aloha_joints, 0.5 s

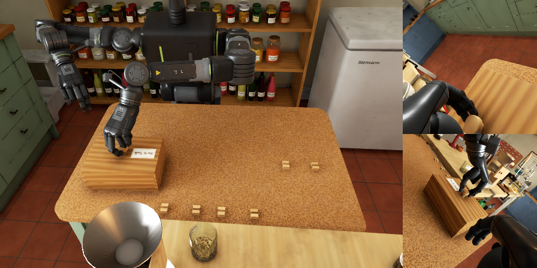R joints 45 97 -17 131 102 -52 8, 399 -283 993, 17 12 -98, 81 55 21, 63, tips 15 8 125, 24 85 126, 7 86 126, -10 40 66, -22 39 60. L joints 111 6 -89 77 72 -71 51, 580 -99 971, 2 1 -100, -91 40 -1, 22, tips 15 -27 124, 23 -64 125, 6 -63 125, -10 -43 56, -22 -42 51. Torso joints 189. Base. Camera 1209 225 1590, -75 -10 -66, -11 99 -3
[1.942, 0.102, -1.545, 1.342, 1.262, -1.241, 0.894, 0.23, 0.015, -0.027, 0.124, 0.023, -0.064, 0.125, 0.006, -0.063, 0.125, -0.010, -0.043, 0.056, -0.022, -0.042, 0.051, 0.790, 1.685, -0.294, 2.291, 1.775, -0.913, 0.131, 0.65, 0.015, 0.008, 0.125, 0.024, 0.085, 0.126, 0.007, 0.086, 0.126, -0.010, 0.040, 0.066, -0.022, 0.039, 0.060, 0.189, 0.000, 0.000, 0.000]

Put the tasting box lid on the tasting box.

[1.937, 0.104, -1.550, 1.348, 1.260, -1.241, 0.897, 0.35, 0.015, -0.020, 0.124, 0.024, -0.071, 0.126, 0.006, -0.071, 0.126, -0.010, -0.042, 0.057, -0.021, -0.041, 0.051, 0.792, 1.687, -0.294, 2.292, 1.777, -0.912, 0.131, 0.65, 0.015, 0.008, 0.125, 0.024, 0.085, 0.126, 0.007, 0.086, 0.126, -0.010, 0.040, 0.065, -0.021, 0.039, 0.060, 0.189, 0.000, 0.000, 0.000]
